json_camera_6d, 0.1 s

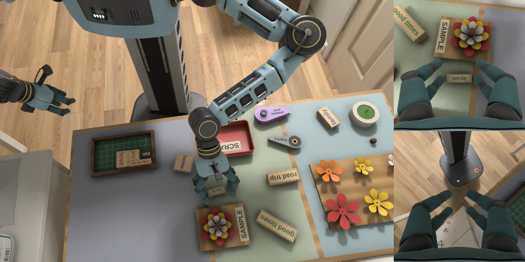R -418 -91 883, 29 9 95, 81 51 -30, 26, tips 19 -21 131, 19 21 131, -19 21 131, -19 -21 131. L 58 172 786, 19 86 48, -97 25 -7, 58, tips 19 37 131, 19 -38 131, -19 -37 131, -19 37 131. Base. Camera 825, -5 -44 -90
{"right": {"position": [-0.418, -0.091, 0.883], "rotation": [0.512, -0.855, -0.079, 0.807, 0.511, -0.296], "gripper": 0.026, "thumb": [0.019, -0.021, 0.131], "index": [0.019, 0.021, 0.131], "middle": [-0.019, 0.021, 0.131], "ring": [-0.019, -0.021, 0.131]}, "left": {"position": [0.058, 0.172, 0.786], "rotation": [0.173, 0.447, -0.877, -0.967, 0.246, -0.065], "gripper": 0.058, "thumb": [0.019, 0.037, 0.131], "index": [0.019, -0.038, 0.131], "middle": [-0.019, -0.037, 0.131], "ring": [-0.019, 0.037, 0.131]}, "base": [0.000, 0.000, 0.000]}

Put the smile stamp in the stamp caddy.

{"right": {"position": [-0.417, -0.091, 0.883], "rotation": [0.512, -0.855, -0.079, 0.807, 0.511, -0.296], "gripper": 0.026, "thumb": [0.019, -0.020, 0.131], "index": [0.019, 0.021, 0.131], "middle": [-0.019, 0.021, 0.131], "ring": [-0.019, -0.021, 0.131]}, "left": {"position": [0.059, 0.174, 0.793], "rotation": [0.172, 0.447, -0.878, -0.967, 0.244, -0.065], "gripper": 0.037, "thumb": [0.019, 0.025, 0.131], "index": [0.019, -0.026, 0.131], "middle": [-0.019, -0.025, 0.131], "ring": [-0.019, 0.025, 0.131]}, "base": [0.000, 0.000, 0.000]}
